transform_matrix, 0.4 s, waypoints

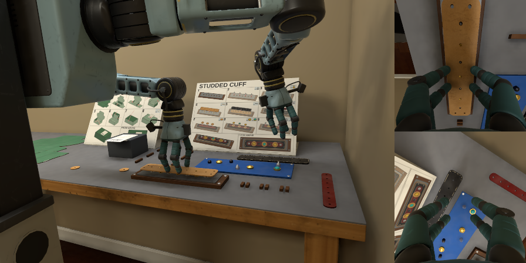R 470 -467 114, 9 -19 -98, -89 -45 0, 39, tips 19 -27 131, 19 28 131, -19 27 131, -19 -27 131. L 302 -177 44, -1 0 -100, 100 -6 -1, 34, tips 19 25 131, 19 -25 131, -19 -25 131, -19 25 131. Base. Camera -368 -504 293, 91 35 -20, 35 -94 -6
right matrix: 0.444 -0.891 0.093 0.470 -0.871 -0.454 -0.186 -0.467 0.208 0.002 -0.978 0.114; gripper: 0.039; thumb: 0.019 -0.027 0.131; index: 0.019 0.028 0.131; middle: -0.019 0.027 0.131; ring: -0.019 -0.027 0.131
left matrix: 0.059 0.998 -0.006 0.302 0.998 -0.059 -0.002 -0.177 -0.002 -0.006 -1.000 0.044; gripper: 0.034; thumb: 0.019 0.025 0.131; index: 0.019 -0.025 0.131; middle: -0.019 -0.025 0.131; ring: -0.019 0.025 0.131
base: 0.000 0.000 0.000

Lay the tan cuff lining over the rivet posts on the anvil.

right matrix: 0.444 -0.891 0.093 0.471 -0.871 -0.454 -0.187 -0.467 0.209 0.002 -0.978 0.115; thumb: 0.019 -0.028 0.131; middle: -0.019 0.028 0.132; ring: -0.019 -0.028 0.132
left matrix: 0.058 0.998 0.004 0.302 0.998 -0.058 -0.005 -0.177 -0.004 0.004 -1.000 0.033; gripper: 0.019; thumb: 0.019 0.015 0.128; index: 0.019 -0.011 0.127; middle: -0.019 -0.011 0.127; ring: -0.019 0.011 0.127
